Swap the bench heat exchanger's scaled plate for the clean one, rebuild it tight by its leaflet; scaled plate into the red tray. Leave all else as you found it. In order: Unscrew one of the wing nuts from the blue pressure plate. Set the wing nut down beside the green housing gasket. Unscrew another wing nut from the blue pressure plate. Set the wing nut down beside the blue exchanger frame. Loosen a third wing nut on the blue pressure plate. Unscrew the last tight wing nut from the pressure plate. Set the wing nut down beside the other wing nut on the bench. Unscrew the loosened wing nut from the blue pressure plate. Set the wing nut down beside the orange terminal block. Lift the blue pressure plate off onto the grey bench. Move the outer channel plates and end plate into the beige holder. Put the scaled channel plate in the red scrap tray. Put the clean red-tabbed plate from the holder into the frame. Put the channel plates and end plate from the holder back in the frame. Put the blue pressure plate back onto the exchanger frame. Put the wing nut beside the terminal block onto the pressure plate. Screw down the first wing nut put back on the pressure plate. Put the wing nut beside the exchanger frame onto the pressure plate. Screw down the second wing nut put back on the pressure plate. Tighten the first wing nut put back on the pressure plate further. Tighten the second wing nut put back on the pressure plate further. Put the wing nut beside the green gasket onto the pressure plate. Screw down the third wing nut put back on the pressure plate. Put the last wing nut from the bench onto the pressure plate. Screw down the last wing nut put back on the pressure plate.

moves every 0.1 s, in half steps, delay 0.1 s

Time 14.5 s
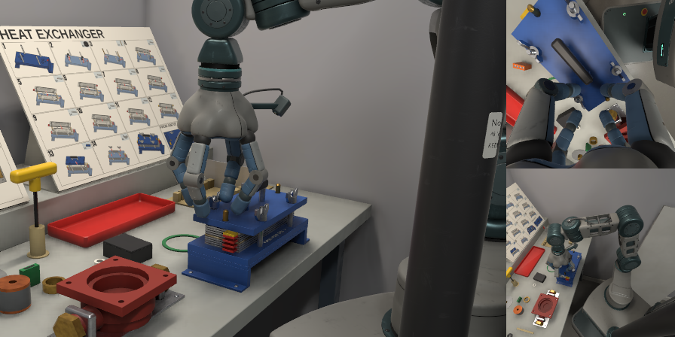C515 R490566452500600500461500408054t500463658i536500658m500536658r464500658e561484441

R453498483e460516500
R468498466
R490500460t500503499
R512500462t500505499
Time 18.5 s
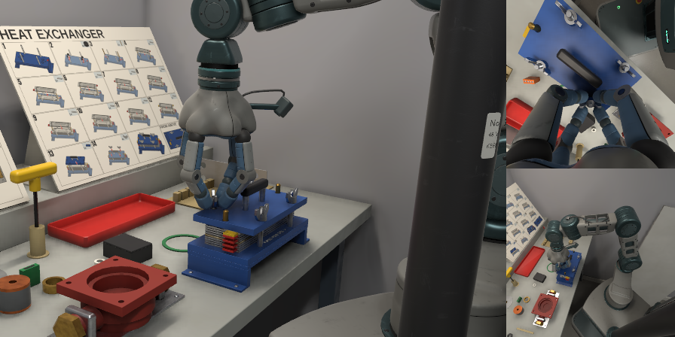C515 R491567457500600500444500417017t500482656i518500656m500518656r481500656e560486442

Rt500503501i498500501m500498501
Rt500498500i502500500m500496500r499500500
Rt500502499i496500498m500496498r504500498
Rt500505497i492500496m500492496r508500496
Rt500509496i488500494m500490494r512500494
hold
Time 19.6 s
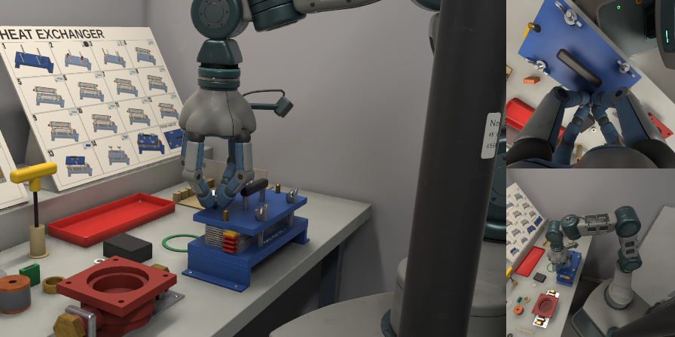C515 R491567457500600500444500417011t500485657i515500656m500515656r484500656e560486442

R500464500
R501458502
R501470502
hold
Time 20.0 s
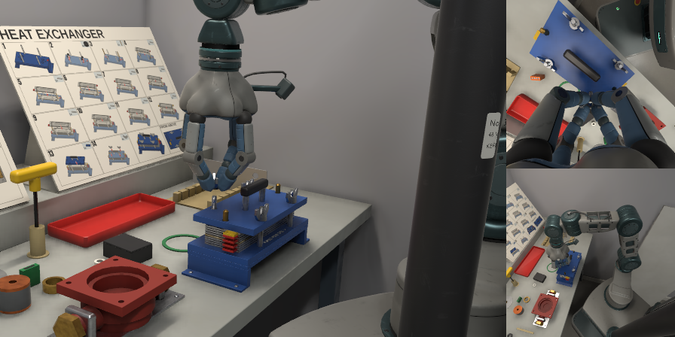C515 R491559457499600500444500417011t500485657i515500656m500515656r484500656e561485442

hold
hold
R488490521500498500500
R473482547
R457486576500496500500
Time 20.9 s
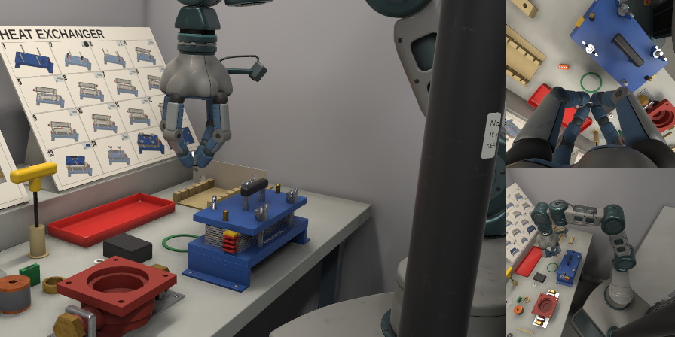C515 R480557476500600499448500415011t500485657i515500656m500515656r484500656e547489451

R471590551503494500500e460542527
R485604526503494500500
R494600512501496502500
R498582504501498502500
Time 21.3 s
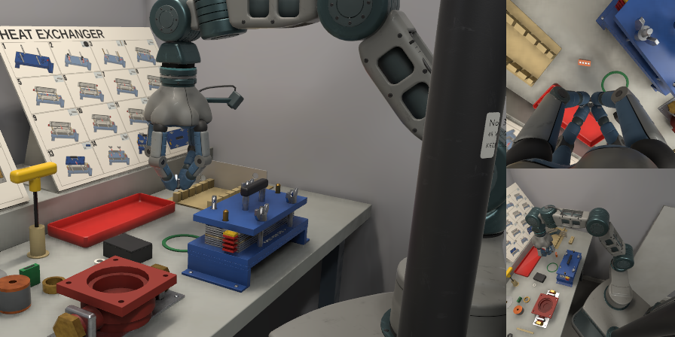C515 R473573488501600499451500413011t500485657i515500656m500515656r484500656e537497459

R500560500
R500540497
R502526499t500505498i493499497m500493497r507499497
Rt500502499i498500499m500498499r502500499
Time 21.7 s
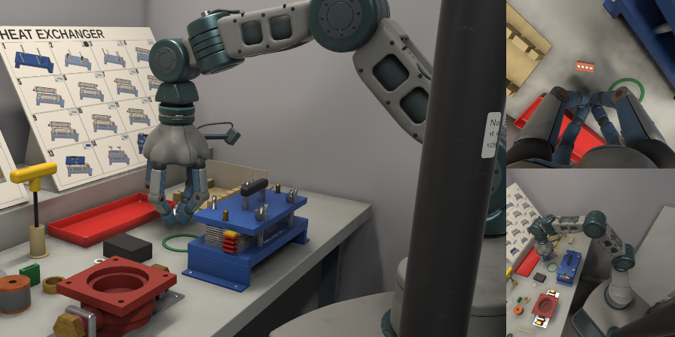C515 R472587488500600500452500412011t500485657i515500656m500515656r484500656e535501460

R500500500t500499500i501500500m500501500r499500500
Rt500497500i503500500m500503500r497500500
Rt500495500i505500500m500505500r495500500
R500498500t500491500i509500500m500509500r491500500
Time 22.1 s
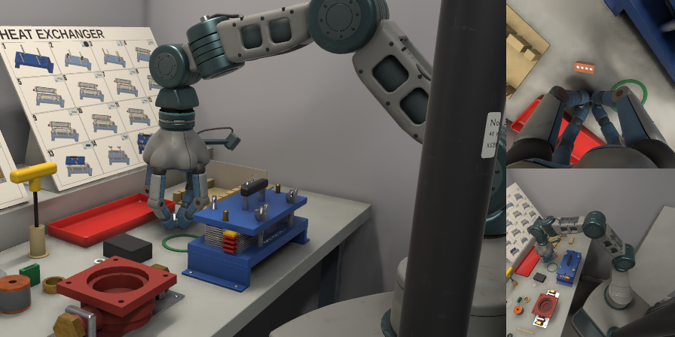C515 R472588488500600500452500412015t500483657i517500657m500517657r483500657e535501460

Rr493500500
hold
Ri503500501m500502501r498500501
R500496500
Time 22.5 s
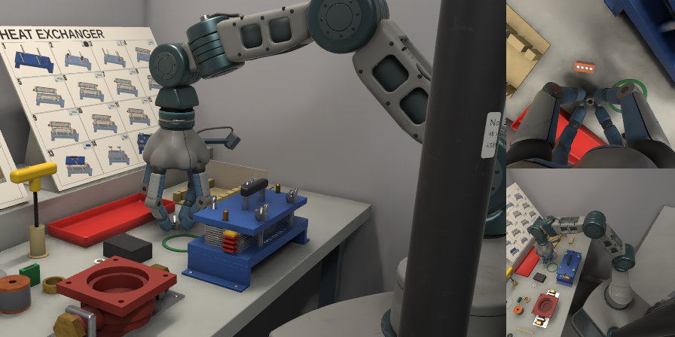C515 R472588488500600500452500412031t500474657i525500657m500525657r475500657e535501460

R500474500
R502446499500502500500t500504500i495500500m500495500r505500500
R504418499500514503500
R509398496500526507500t500504501i494500500m500494500r506500500
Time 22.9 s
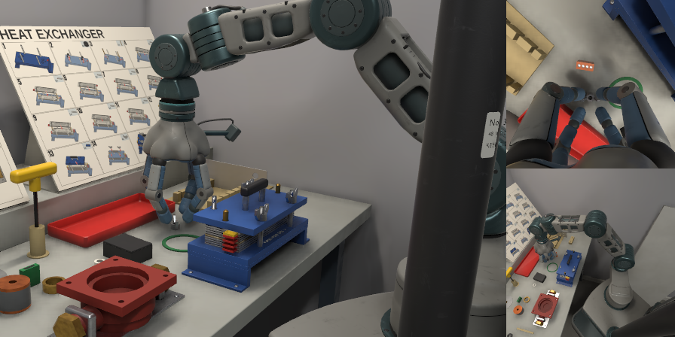C515 R473583488500600500451500413031t500475657i525500658m500525658r475500658e536499459

R526392491499534508500t500504500i495500500m500495500r505500500
R544398482498536507500t500505500
R571430472498536507500t500504499i495500498m500495498r505500498
R595464460498536507500t500501500i499500500m500499500r501500500
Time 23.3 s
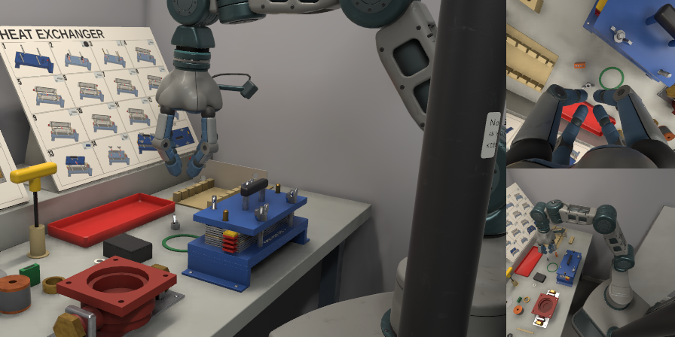C515 R477561486495600500433497426019t500480657i519500658m500518658r481500658e546491456

R610486454496536508500t500501500
R612496453496536508500
R610500454493536508500
R608504455493536508500
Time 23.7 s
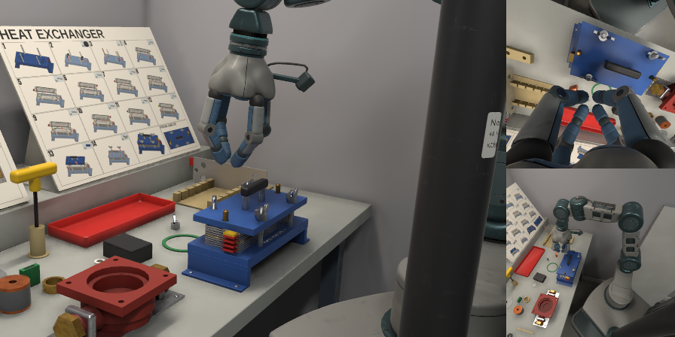C515 R499556478488599501416491446016t500482657i518500657m500517657r482500657e570483445

R598522461493534508500
R580540466495530506500
R546548481495518504500t500499500e530502466
R516546495
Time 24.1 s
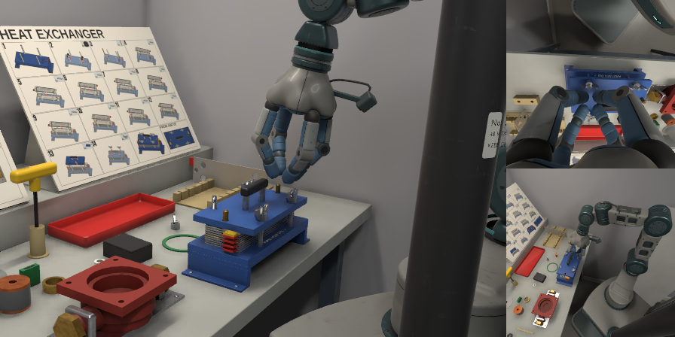C515 R519561470483598501406484468016t500483657i518500658m500518658r482500658e590481432

R502530499499500498500
R498510501
hold
hold
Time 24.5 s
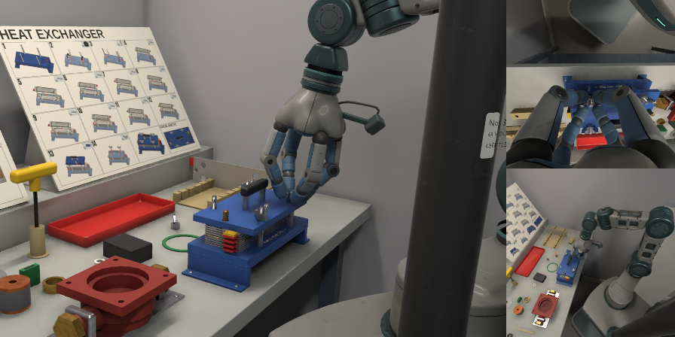C515 R521567469483598500406483471017t500482657i518500658m500518658r482500658e589481431

R498500501503486500500
R498500501506466501500
R500500500512438499500
R500500500516414498500
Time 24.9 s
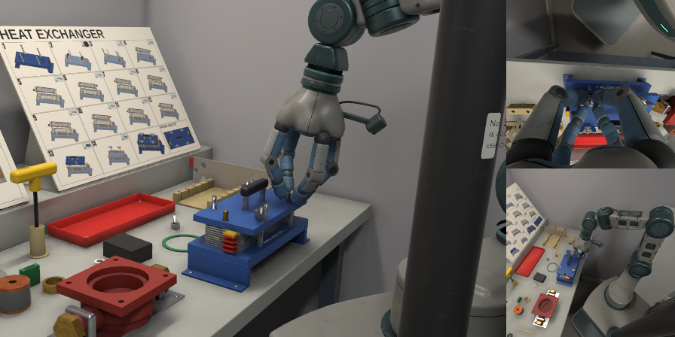C515 R521567469482598500410484460017t500482657i518500658m500518658r482500658e589481431

R500500500517400500500t500501500
R500500500516404498500t500495500i506500500m500505499r494500500
R501502504511438492500t500481500i518500500m500519499r482500500
R503502510504476485500t500478499m500522498
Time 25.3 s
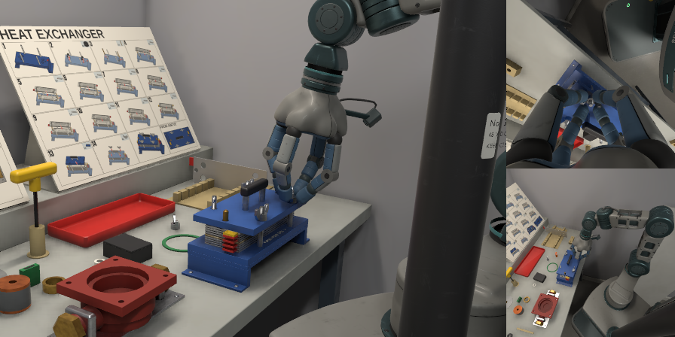C515 R521567469483598500452492412020t500480658i519500658m500519658r481500658e589481432

R503502515500494480500t500487500m500520498
R503500515499500481500t500498500m500506500
R501498512499502486500m500498501
R504498509500500490500
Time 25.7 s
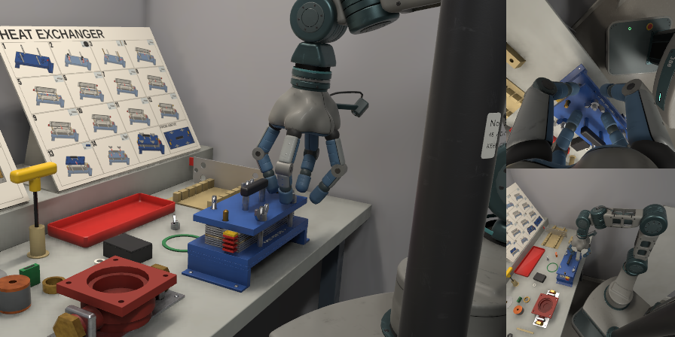C515 R522567472495600500462498408060t500462658i535500658m500541656r465500658e584481436

R525500511500500493500t500501500
R545500517m500497500
R543500528502500499500
R524500537m500494499
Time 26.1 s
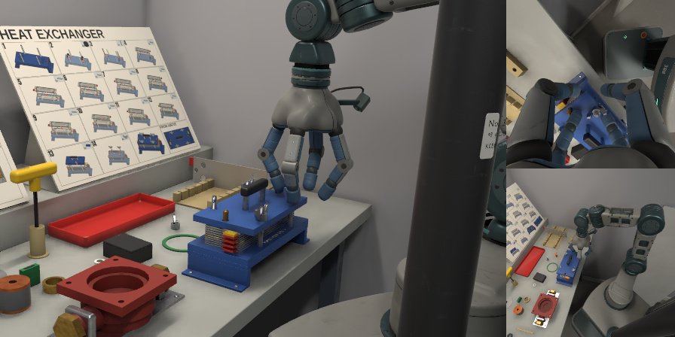C515 R526567474500600499462499408058t500464658i536500658m500540658r464500658e584481436

R497500537m500493499
R480502530m500492498
R462502516m500492498
R450502499m500493498
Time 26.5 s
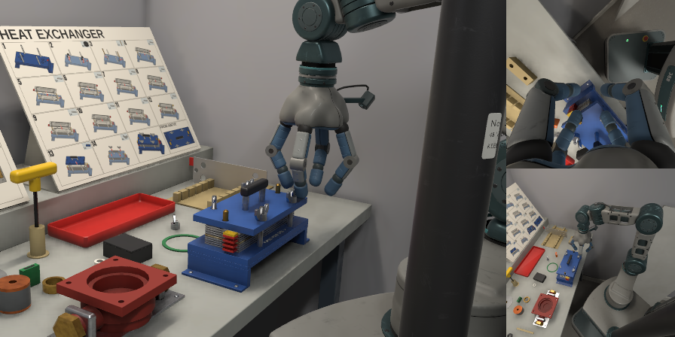C515 R527567481500600500462500408055t500464658i536500658m500538658r464500658e582482439

R453502480
R469502461m500501501
R497498455m500506502
R520496463m500509503
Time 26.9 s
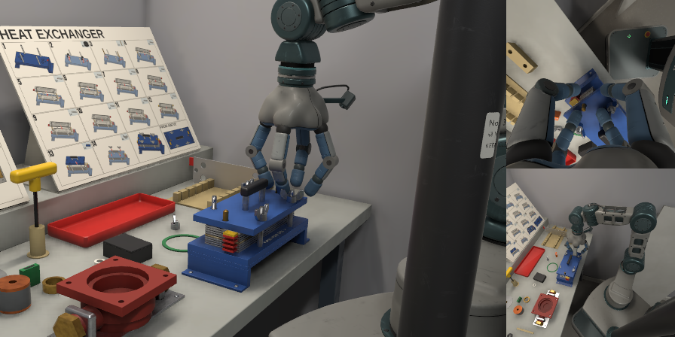C515 R519567478500600500462500408043t500464658i536500658m500526655r464500658e578482441

R544498485m500511503
R558500505m500511503
R552502524m500507502
R529502536
